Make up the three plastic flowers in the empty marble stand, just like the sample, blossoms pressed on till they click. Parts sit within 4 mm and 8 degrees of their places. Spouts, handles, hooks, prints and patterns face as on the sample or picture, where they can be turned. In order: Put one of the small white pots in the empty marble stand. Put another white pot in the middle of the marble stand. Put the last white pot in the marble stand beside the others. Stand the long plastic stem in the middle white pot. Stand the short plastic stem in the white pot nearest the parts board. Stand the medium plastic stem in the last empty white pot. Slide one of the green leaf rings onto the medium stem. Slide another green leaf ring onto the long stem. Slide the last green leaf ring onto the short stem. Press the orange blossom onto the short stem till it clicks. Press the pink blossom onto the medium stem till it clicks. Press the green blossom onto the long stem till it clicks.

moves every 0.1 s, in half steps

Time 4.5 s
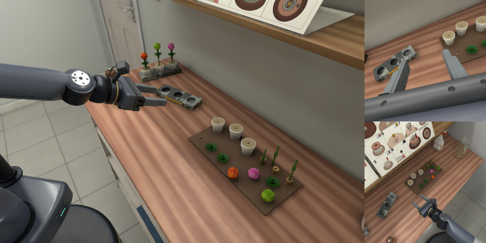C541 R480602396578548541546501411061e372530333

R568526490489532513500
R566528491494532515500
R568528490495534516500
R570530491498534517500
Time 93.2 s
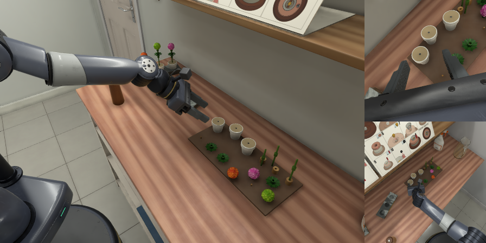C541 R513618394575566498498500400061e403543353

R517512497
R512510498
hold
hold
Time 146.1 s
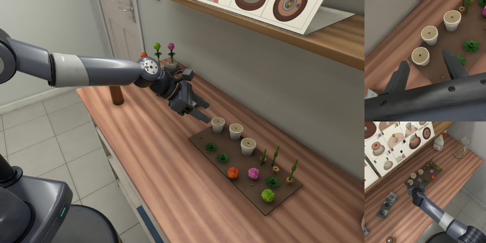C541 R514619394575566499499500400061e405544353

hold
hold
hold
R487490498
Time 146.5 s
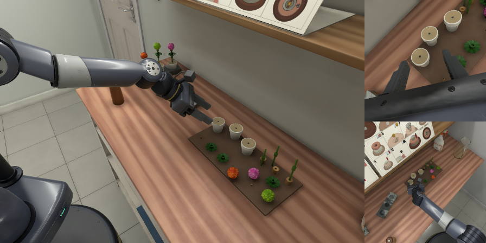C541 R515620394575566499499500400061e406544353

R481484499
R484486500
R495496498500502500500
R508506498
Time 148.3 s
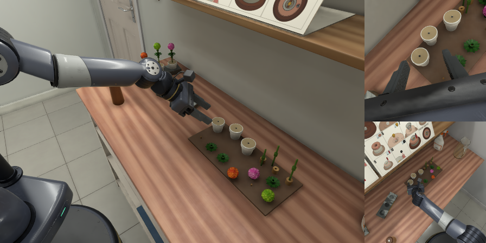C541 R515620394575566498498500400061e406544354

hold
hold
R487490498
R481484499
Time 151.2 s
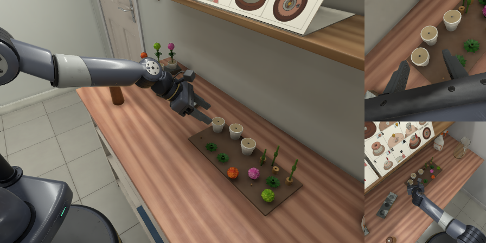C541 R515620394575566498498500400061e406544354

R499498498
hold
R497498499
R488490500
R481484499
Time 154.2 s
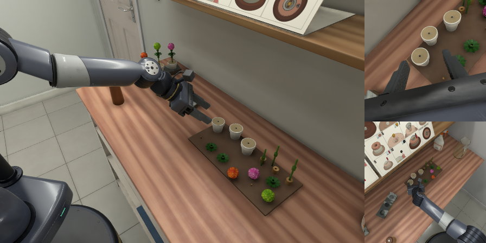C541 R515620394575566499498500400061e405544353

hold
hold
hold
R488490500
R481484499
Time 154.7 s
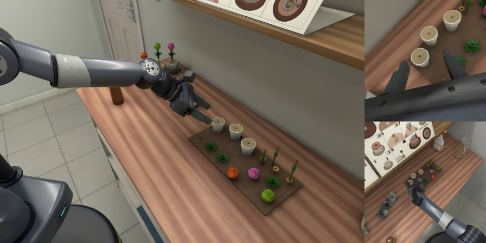C541 R514619394575566499498500400061e405544353

R484486500
R496496500
R508506498
R515512498
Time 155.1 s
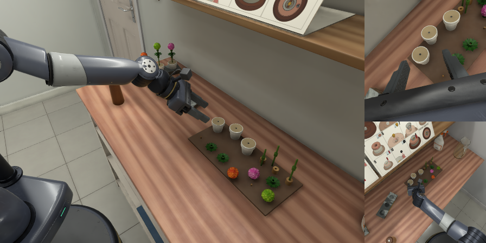C541 R513618394575566499498500400061e404543353

R511510499
R503502498
hold
hold
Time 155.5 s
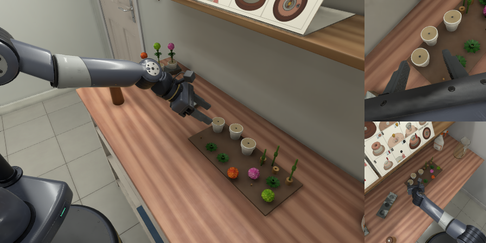C541 R515620394575566499498500400061e406544354

R488490500
R481484499
R486486499
R495496498498500501500
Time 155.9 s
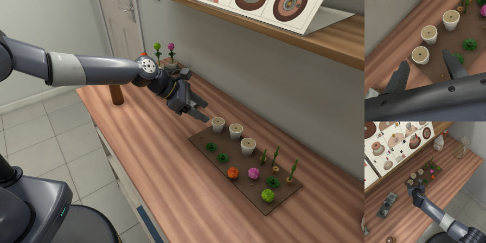C541 R512618394575566499498500400061e403543353

R508506498
R515512498
R512510498
hold
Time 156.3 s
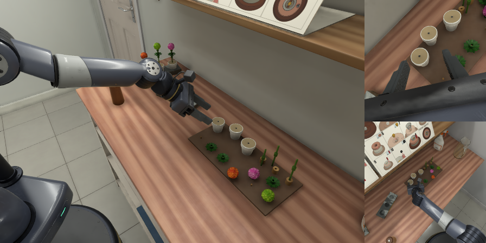C541 R515620394575566498498500400061e406544354

hold
hold
R490490499
R481484499
R484486500
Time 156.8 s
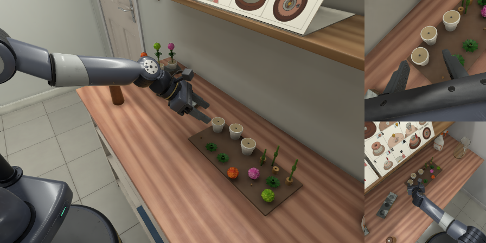C541 R513618394575566498498500400061e404543353

R496496500
R508506498
R517512497
R512510498
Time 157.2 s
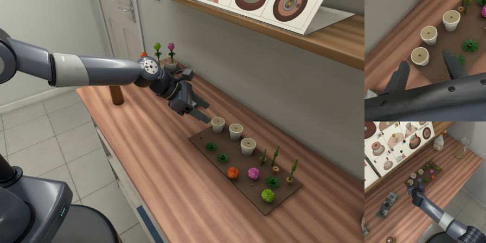C541 R514619394575566498498500400061e405544354

hold
hold
R488490500
R481484499
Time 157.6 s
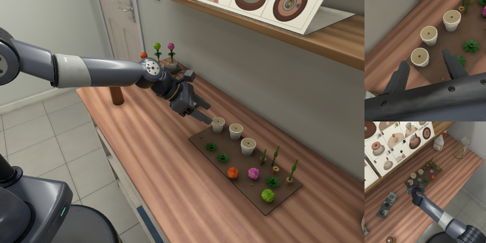C541 R514619394575566498498500400061e405544353

R486486499502498499500
R495496498
R508506498
R515512498
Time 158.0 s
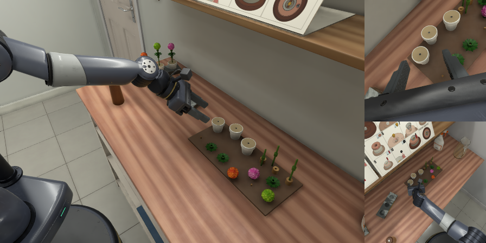C541 R513618394575566499499500400061e404543353

R511510499
R503502498
hold
hold
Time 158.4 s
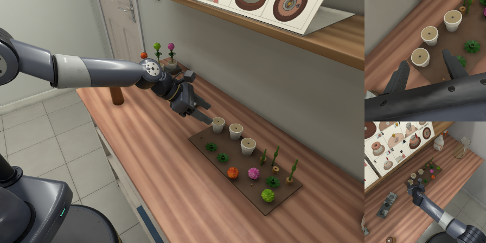C541 R515620394575566499499500400061e406544353

R488490500
R481484499
R486486499
R495496498500502500500
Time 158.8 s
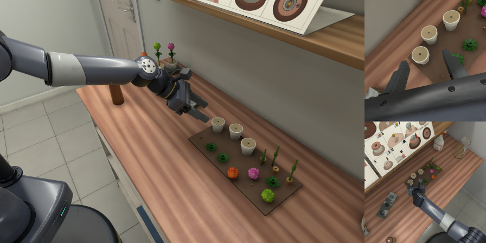C541 R513618394575566499499500400061e403542353

R506506499
R515512498
R512510498
hold
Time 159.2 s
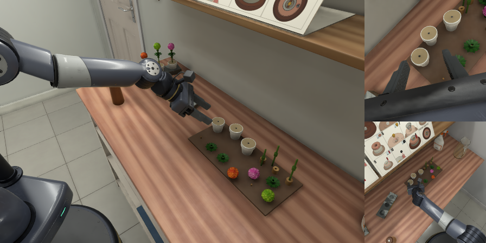C541 R515620394575566498498500400061e406544354

R499498498
hold
R497498499
R490490499
R481484499
R486486499
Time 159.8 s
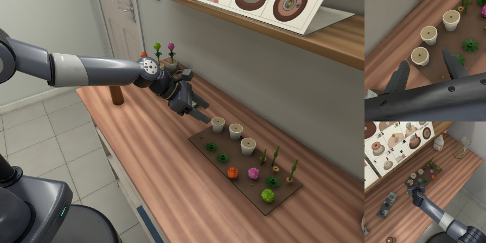C541 R513618394575566498498500400061e404543353

R497496499
R509506500
R515512498
R512510498
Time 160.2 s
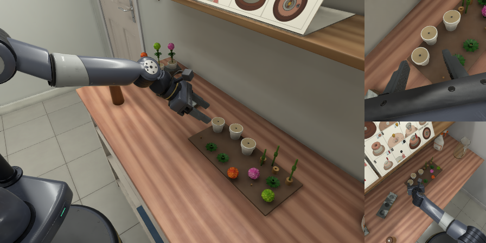C541 R514619394575566498498500400061e405544353

hold
hold
hold
R488490500
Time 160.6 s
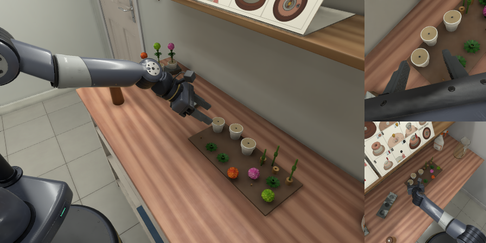C541 R515620394575566498498500400061e406544354

R481484499
R484486500
R495496498
R508506498
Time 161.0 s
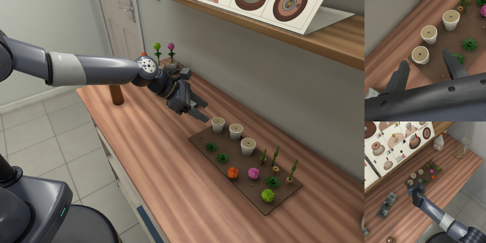C541 R513618394575566498498500400061e403543353

R515512498499500498500
R511510499
R503502498
hold
hold
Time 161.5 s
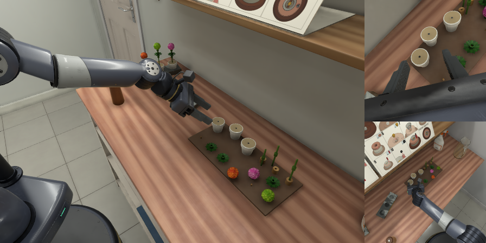C541 R515620394576565498498500400061e406544354

R488490500
R481484499
R486486499
R496496500501500502500
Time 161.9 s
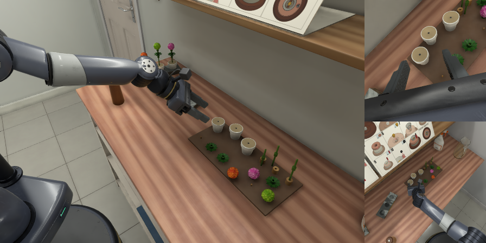C541 R513618394576565498498500400061e403543353

R508506498
R515512498
R512510498
hold
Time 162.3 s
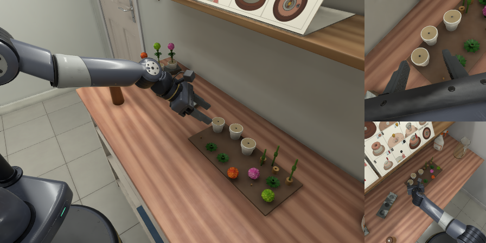C541 R515620394575566498498500400061e406544354

hold
hold
R488490500
R481484499
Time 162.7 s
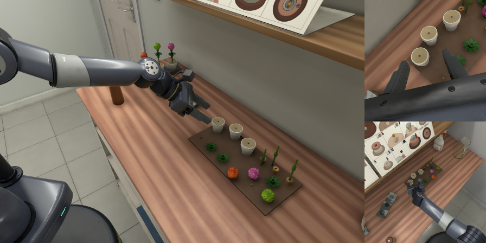C541 R514619394575566498498500400061e405544353

R484486500
R496496500
R508506498
R517512497
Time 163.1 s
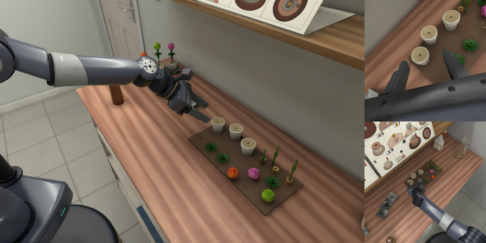C541 R514619394575566498498500400061e404543353

R512510498
hold
hold
R488490500
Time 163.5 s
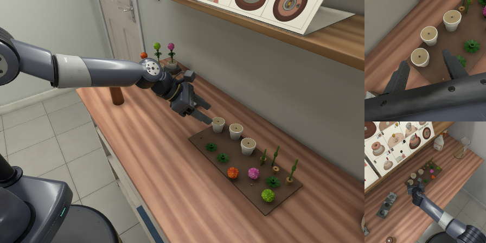C541 R515620394575566498498500400061e406544354

R481484499
R484486500
R495496498
R508506498
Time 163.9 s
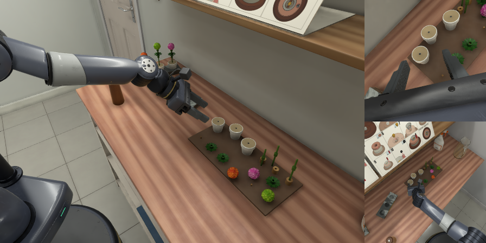C541 R512618394575566498498500400061e403543353

R517512497
R512510498
hold
hold
hold
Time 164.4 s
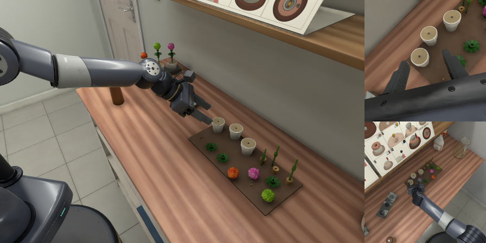C541 R515620394575566498498500400061e406544354

R488490500
R482482501
R484486500
R495496498
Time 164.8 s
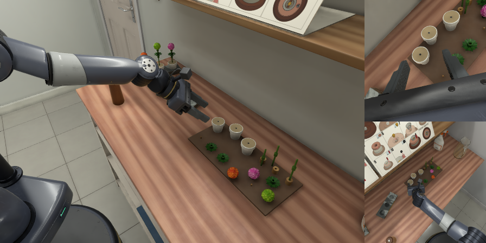C541 R512618394575566498498500400061e403543353

R508506498
R517512497
R512510498
hold
